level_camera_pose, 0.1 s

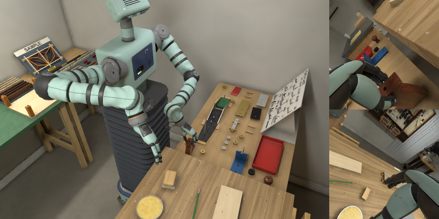R -74 662 579, 1 100 0, 52 0 -85, 81, tips 13 -10 103, 18 89 104, 3 90 105. L 89 978 915, 0 100 0, -92 0 40, 21, tips 13 -22 104, 20 -55 105, 5 -55 105. Base. Camera 1081, -3 63 77, 100 5 0
R482665395501600500552500415081t500500500i500500500m500500500 L522744479500600500408500540021t500500500i500500500m500500500 B500500500

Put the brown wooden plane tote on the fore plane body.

R482665395500600500552500415081 L522742479500600500408500540006t501481494i499509498m500509497
